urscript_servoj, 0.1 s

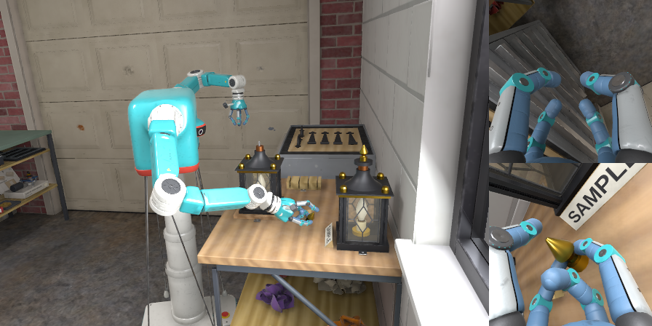R joints -3 61 -18 107 -164 26 66, 487 -447 49, 87 7 -50, -49 32 -81, 15, tips 0 -46 123, 13 0 125, 0 -17 79, -13 0 125. L joints 66 94 -57 128 -78 88 -139, 340 369 235, 0 1 -100, -98 17 1, 33, tips 0 23 123, 23 0 123, 0 -23 123, -23 0 123. Torso joints 524. Base. Camera 170 -1642 645, 9 95 -30, 99 -11 -6
servoj([-0.0546, 1.0643, -0.3214, 1.8716, -2.8586, 0.4609, 1.1600]) # right
rq_move(224) # right
set_thumb([0.000, -0.046, 0.123]) # right
set_index([0.013, 0.000, 0.125]) # right
set_middle([0.000, -0.017, 0.079]) # right
set_ring([-0.013, 0.000, 0.125]) # right
servoj([1.1491, 1.6382, -0.9973, 2.2305, -1.3652, 1.5318, -2.4339]) # left
rq_move(189) # left
set_thumb([0.000, 0.023, 0.123]) # left
set_index([0.023, 0.000, 0.123]) # left
set_middle([0.000, -0.023, 0.123]) # left
set_ring([-0.023, 0.000, 0.123]) # left
set_torso([0.524])
set_base([0.000, 0.000, 0.0000])

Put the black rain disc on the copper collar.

servoj([-0.1216, 0.9133, -0.2031, 1.8561, -2.8732, 0.4115, 0.8558]) # right
rq_move(225) # right
set_thumb([0.000, -0.047, 0.123]) # right
set_index([0.008, 0.000, 0.123]) # right
set_middle([0.000, -0.018, 0.079]) # right
set_ring([-0.008, 0.000, 0.123]) # right
rq_move(188) # left
set_ring([-0.024, 0.000, 0.123]) # left
set_base([0.000, 0.000, -0.0001])
